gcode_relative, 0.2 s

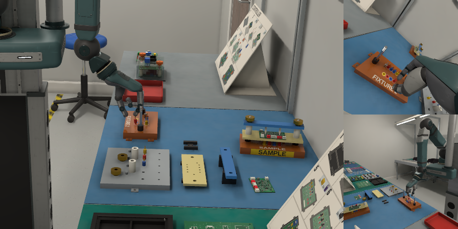R 121 405 56, 1 7 -100, 19 98 8, 6, tips 15 30 124, 16 60 124, 6 43 74. Base. Camera 1737 320 679, -93 12 -36, 11 99 4

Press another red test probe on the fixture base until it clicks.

G91 G1 X0.1 Y-0.2 Z-0.8 A0.0 B0.0 C0.0 S9.1
M100 (index) -0.3 2.1 1.2
